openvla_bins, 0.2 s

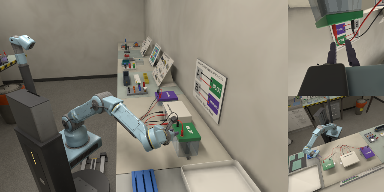R 157 183 921, 67 0 74, -71 -30 64, 22. Base. Camera 749, -2 -90 -44

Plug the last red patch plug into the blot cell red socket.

110 118 117 128 128 128 219 128 128 128
